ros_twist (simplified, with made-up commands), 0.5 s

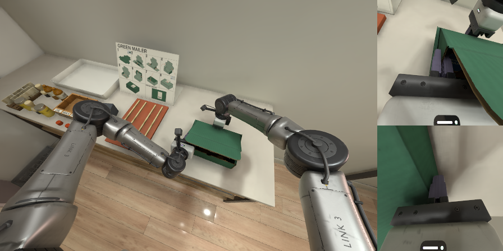R 616 -18 875, -10 1 -99, 99 -6 -10, 0. L 483 103 931, 93 -5 -36, -4 -100 4, 3. Base. Head 18 58. Camera 226 21 1466, 50 16 -85, 31 -95 0

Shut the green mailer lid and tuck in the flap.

right_twist: {linear: {x: -0.002, y: 0.000, z: -0.005}, angular: {x: 0.00, y: 0.00, z: 0.00}}
right_gripper: {position: 0.000}
left_twist: {linear: {x: -0.065, y: 0.052, z: 0.041}, angular: {x: 0.04, y: 0.25, z: -0.02}}
left_gripper: {position: 0.026}
cmd_vel: {linear: {x: 0.000, y: 0.000}, angular: {z: 0.000}}
head: {pan: 0.00, tilt: 0.00}
